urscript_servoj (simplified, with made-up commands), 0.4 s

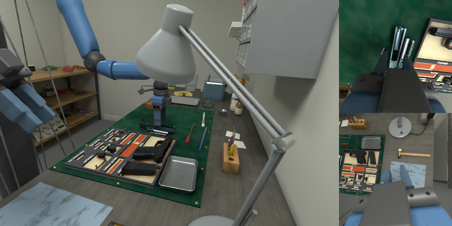R joints 27 -6 131 25 -92 -32, 468 -306 241, 62 15 -77, 24 -97 0, 27. L joints -1 15 79 0 -94 -2, 532 209 50, 0 0 -100, -6 -100 0, 44. Torso joints 845. Base. Camera 765 -539 374, -23 91 -34, 96 26 5
right: servoj([0.4645, -0.1120, 2.2913, 0.4303, -1.6091, -0.5611])
right: rq_move(180)
left: servoj([-0.0174, 0.2686, 1.3772, -0.0037, -1.6449, -0.0391])
left: rq_move(136)
set_torso([0.845])
set_base([0.000, 0.000, 0.0000])

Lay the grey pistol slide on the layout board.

left: servoj([-0.0186, 0.2718, 1.3074, -0.0038, -1.5772, -0.0373])
set_base([0.000, 0.000, -0.0002])
